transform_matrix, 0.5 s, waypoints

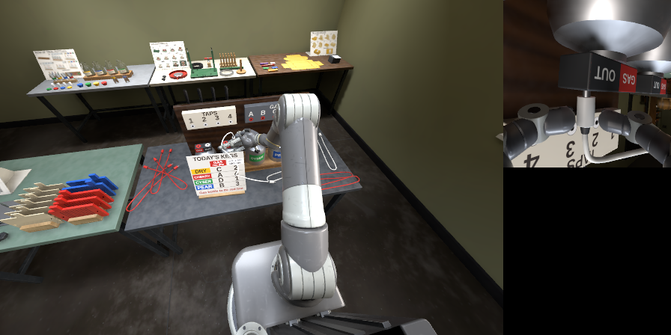R 794 99 1005, 63 69 -37, -75 66 -4, 21, tips 0 -23 158, 30 125 157, 0 21 160, -30 129 152. Base. Camera 15 141 1667, 62 -12 -77, -19 -98 0
matrix: -0.219 -0.747 0.628 0.794 -0.298 0.664 0.686 0.099 -0.929 -0.036 -0.368 1.005; gripper: 0.021; thumb: 0.000 -0.023 0.158; index: 0.030 0.125 0.157; middle: 0.000 0.021 0.160; ring: -0.030 0.129 0.152
base: 0.000 0.000 0.000

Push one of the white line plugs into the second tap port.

matrix: -0.488 -0.702 0.518 0.796 -0.406 0.708 0.577 0.099 -0.773 0.071 -0.631 1.004; gripper: 0.022; index: 0.030 0.124 0.157; ring: -0.030 0.128 0.153
